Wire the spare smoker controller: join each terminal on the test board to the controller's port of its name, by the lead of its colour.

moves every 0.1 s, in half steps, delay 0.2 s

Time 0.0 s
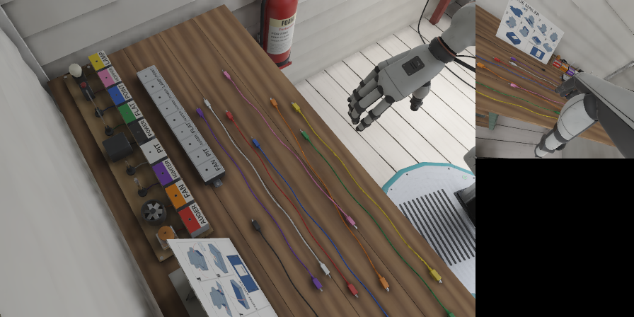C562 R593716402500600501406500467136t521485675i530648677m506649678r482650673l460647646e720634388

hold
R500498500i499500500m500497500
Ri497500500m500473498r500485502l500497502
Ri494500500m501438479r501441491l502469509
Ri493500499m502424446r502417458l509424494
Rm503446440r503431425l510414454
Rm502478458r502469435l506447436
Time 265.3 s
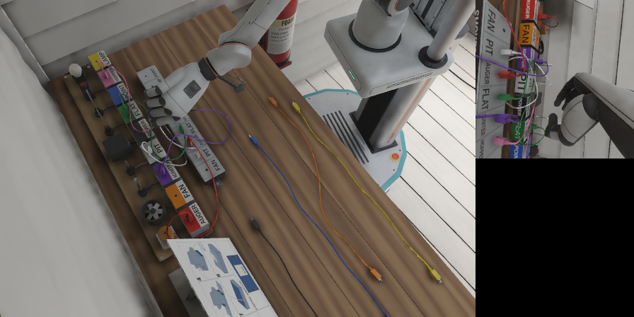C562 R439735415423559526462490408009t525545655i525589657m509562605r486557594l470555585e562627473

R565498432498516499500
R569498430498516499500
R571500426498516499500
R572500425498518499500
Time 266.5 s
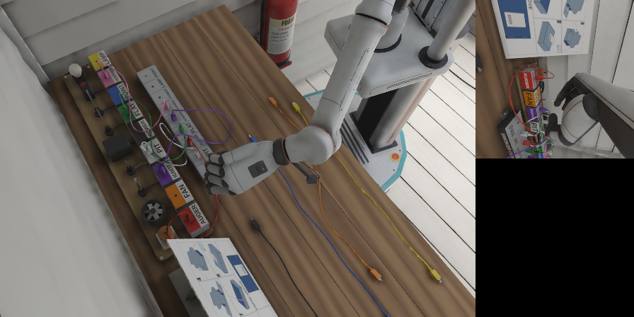C562 R486736365441563550430489430009t525545655i525589657m509562605r486557594l470555585e580638441

R565540432498516499500
R559554438498516499500
R550564449498516499500
R540566459498514499500
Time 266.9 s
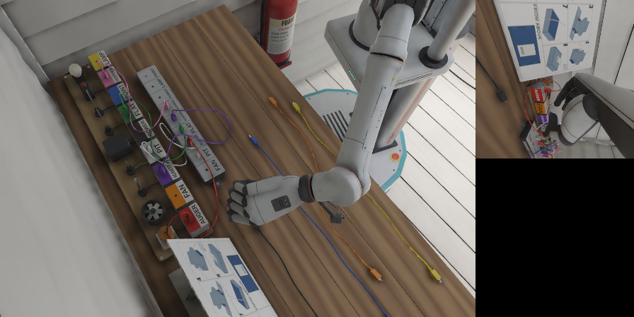C562 R499745352447564556422489438009t525545655i525589657m509562605r486557594l470555585e585653426

R530560469498510499500
R524552477498506499500
R519540484497504501500
R513528490
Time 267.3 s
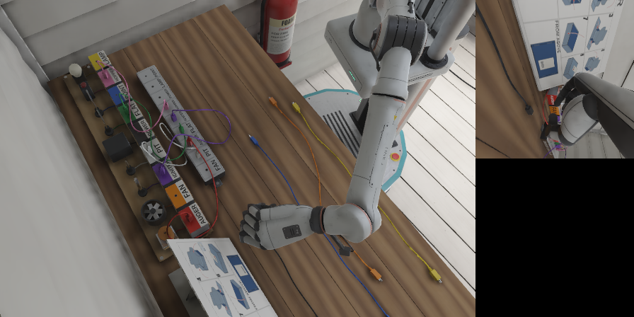C562 R506759344453565560417490446009t525545655i525589657m509562605r486557594l470555585e586671417

R508514495500500500500
R503506499
hold
hold
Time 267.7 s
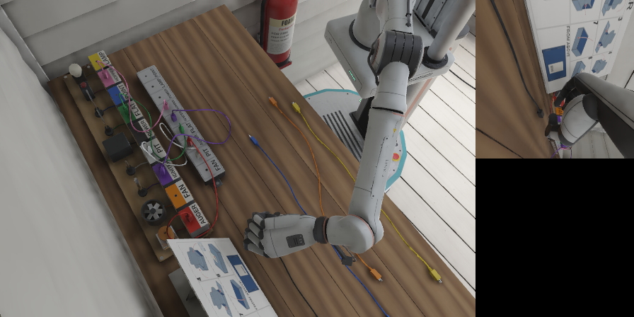C562 R508763342454565560416489447009t525545655i525589657m509562605r486557594l470555585e587677415

hold
hold
hold
R500498504
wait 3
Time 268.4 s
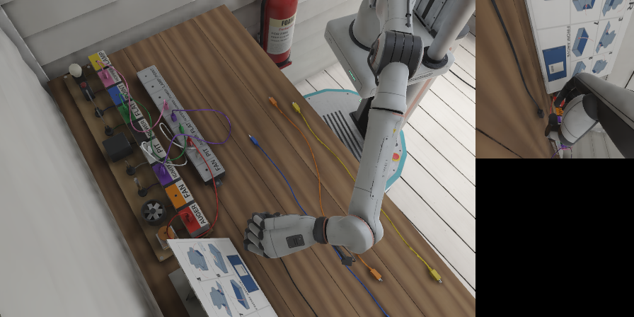C562 R508764342453565560416489447009t525545655i525589657m509562605r486557594l470555585e587677416

R498508511
R494520517500498500500
R489532522499496502500
R489534522499496502500
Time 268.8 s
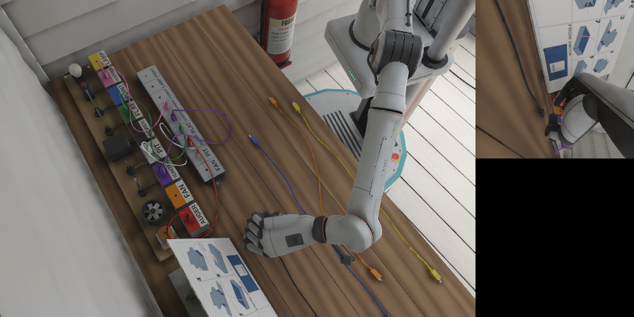C562 R507766344453565560416490446009t525545655i525589657m509562605r486557594l470555585e586676416

R494532517
R496524510498498499500
R500516504
R501506503
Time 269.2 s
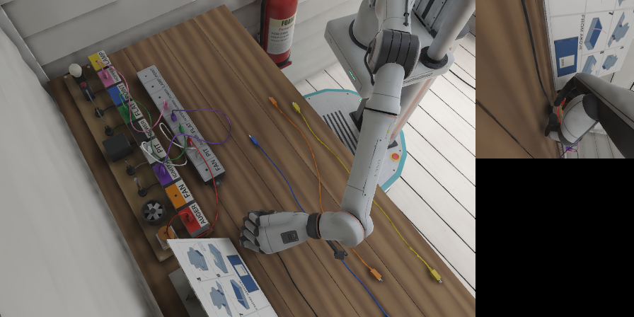C562 R505773347452565559418489444009t524545655i525589657m509562605r486557594l470555585e585677416

R501506503t501499500
Rt502499500
hold
Rt503499501
Rt503501501i500497500
Rt503504501i501494500
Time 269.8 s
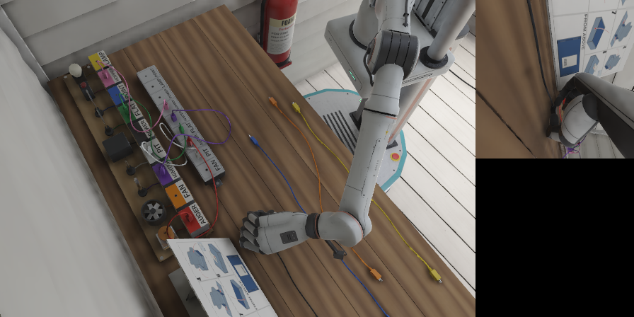C562 R505774347452565558418489444009t522545654i525589657m509562605r486557594l470555585e585677416

Rt502504501
Ri501494500
Rt502503501i500494500
hold
Rt502503500i501494499
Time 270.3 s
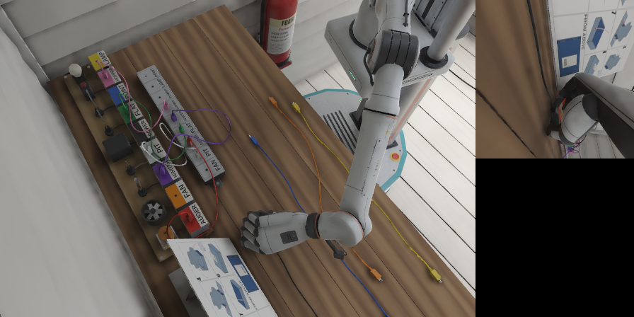C562 R505774347452565558418489444003t522548654i526583657m509562605r486557594l470555585e585677416

Rt502500499i501497498r500500499
Rt502502498i501496497m500500496r500500496l501501497
Rl501501496
Rt502504499i501495498m500500495r500500496
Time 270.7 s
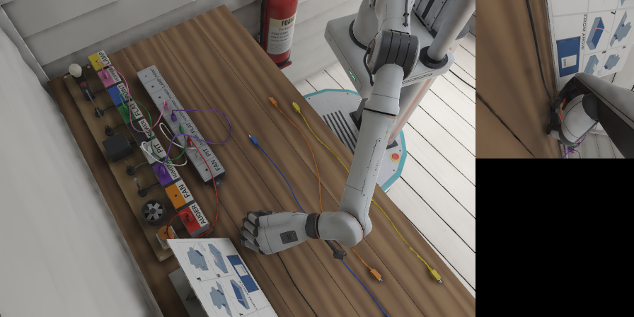C562 R505774347451565558418489444001t523548654i526580657m509562603r486557591l470556583e585677416

R502496504m500500495r500500496l501501496
R502488504
R503476502t501503500i500497499m500500496r500501496l500501497
R502466501t501502500i500498499m500501496l500501497
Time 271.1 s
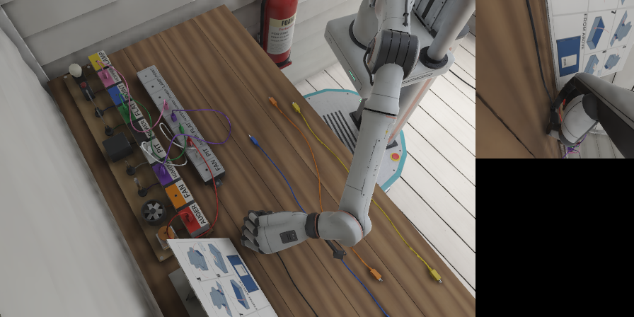C562 R505773347452565558418489444001t524549654i526579657m509562597r486557587l470557578e585676416

R502470501m500501498r499502498l500501499
R501482503m500500501r499501500
R501490503t500503499l500499501
hold
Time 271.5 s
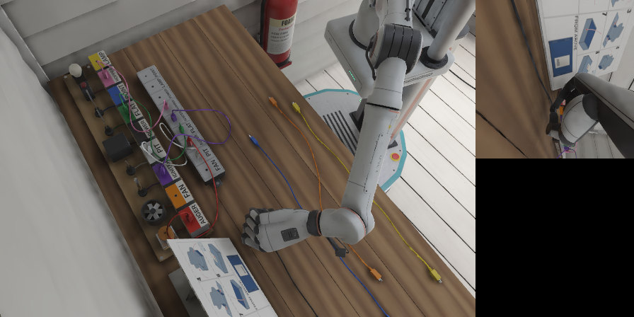C562 R505768347452565558418489444002t524548655i526580657m509563595r486559585l470558577e585673417

hold
hold
R500486504497500501500t501505498i501495498m500500501r500500501l501500501
R498470508494502501500t501509496i502491496m500500499r500500499l501500500
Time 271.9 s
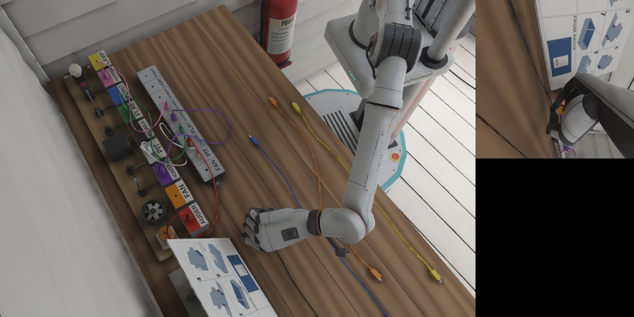C562 R505768347452565558418489444001t524549655i526580657m509562596r486559585l469557577e585672417

R493448515485504502500t501513494i502487493m500501497r500501497l501501498
R488434523475508503500t501512495i502489494m500500496r500501496l501501497
R483428532469510504500i502488494m500500496r500501496l500501497
R480432537467510503500t502512495m500501497r500501497l500501497
